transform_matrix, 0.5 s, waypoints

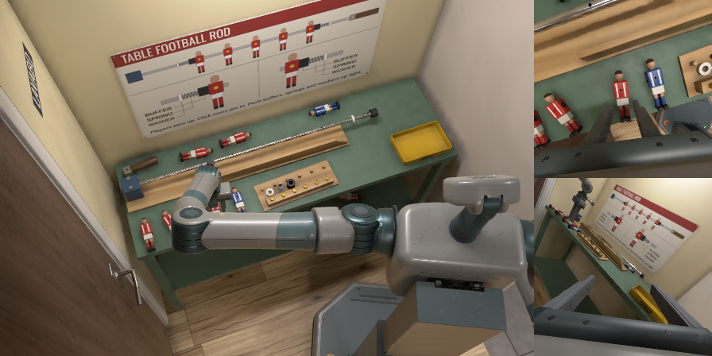R 344 -101 114, 60 79 -12, 73 -48 48, 128. L 277 686 51, 0 0 -100, 27 -96 0, 46. Base. Camera -482 414 1791, 46 5 -89, 10 -100 -1
right matrix: -0.321 0.734 0.599 0.344 0.374 -0.483 0.792 -0.101 0.870 0.478 -0.120 0.114; gripper: 0.128
left matrix: 0.963 0.268 0.002 0.277 0.268 -0.963 0.000 0.686 0.002 0.001 -1.000 0.051; gripper: 0.046
base: 0.000 0.000 0.000

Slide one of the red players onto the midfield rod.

right matrix: -0.320 0.734 0.599 0.344 0.374 -0.483 0.792 -0.101 0.871 0.477 -0.120 0.114
left matrix: 0.963 0.268 0.002 0.278 0.268 -0.963 0.000 0.685 0.002 0.001 -1.000 0.017
